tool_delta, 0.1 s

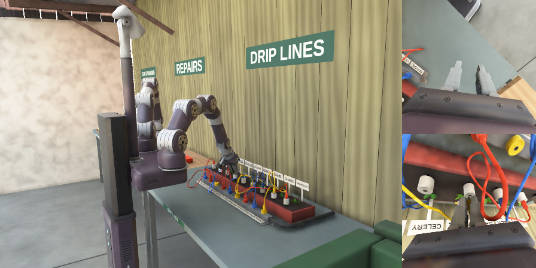R 179 512 1685, 32 83 46, -82 0 57, 11. L -289 448 1866, -1 98 -21, -85 10 52, 32. Base. Camera 636, -1 17 99, 100 4 0

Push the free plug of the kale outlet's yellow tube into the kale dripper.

R500500500500500500489 L500500500 B500500500
